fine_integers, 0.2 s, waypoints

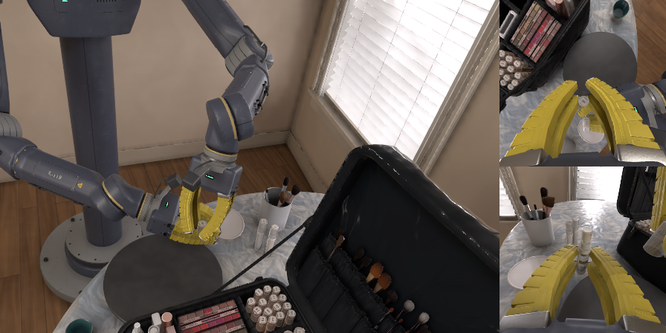R 722 97 841, 54 81 -24, 83 -56 0, 14. L 771 19 919, 21 -29 -93, -79 -61 1, 12. Camera 1238 -258 1505, -63 50 -60, 52 84 16
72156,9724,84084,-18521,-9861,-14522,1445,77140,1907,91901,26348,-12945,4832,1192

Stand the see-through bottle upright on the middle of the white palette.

69270,12674,82484,-18595,-9841,-14513,0,76774,-1363,88201,26213,-13181,4931,0
